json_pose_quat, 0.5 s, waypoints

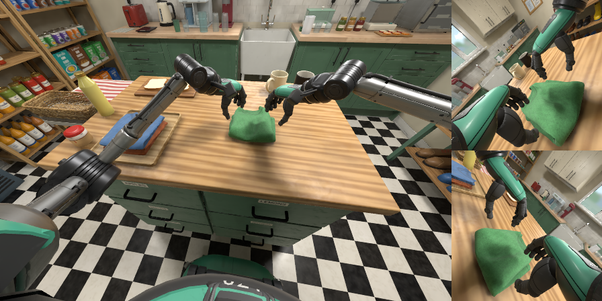R 578 -86 991, 16 11 -98, 80 57 20, 55, tips 15 12 124, 21 82 126, 4 82 125, -13 82 122, -27 84 109. L 583 54 997, 17 -12 -98, -80 56 -21, 55, tips 15 -12 124, 21 -81 125, 4 -82 125, -13 -82 122, -28 -85 109. Base. Head 9 43. Camera 129 12 1307, 64 11 -76, 15 -99 -2
{"right": {"position": [0.578, -0.086, 0.991], "rotation": [0.045, 0.455, 0.885, 0.087], "gripper": 0.055, "thumb": [0.015, 0.012, 0.124], "index": [0.021, 0.082, 0.126], "middle": [0.004, 0.082, 0.125], "ring": [-0.013, 0.082, 0.122], "little": [-0.027, 0.084, 0.109]}, "left": {"position": [0.583, 0.054, 0.997], "rotation": [0.048, -0.462, 0.881, -0.092], "gripper": 0.055, "thumb": [0.015, -0.012, 0.124], "index": [0.021, -0.081, 0.125], "middle": [0.004, -0.082, 0.125], "ring": [-0.013, -0.082, 0.122], "little": [-0.028, -0.085, 0.109]}, "base": [0.000, 0.000, 0.000], "head": [0.150, 0.750]}

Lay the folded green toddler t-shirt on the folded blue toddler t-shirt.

{"right": {"position": [0.526, -0.086, 0.987], "rotation": [0.044, 0.453, 0.885, 0.093], "ring": [-0.012, 0.082, 0.122]}, "left": {"position": [0.533, 0.057, 0.990], "rotation": [0.047, -0.462, 0.880, -0.096], "middle": [0.004, -0.081, 0.125]}}
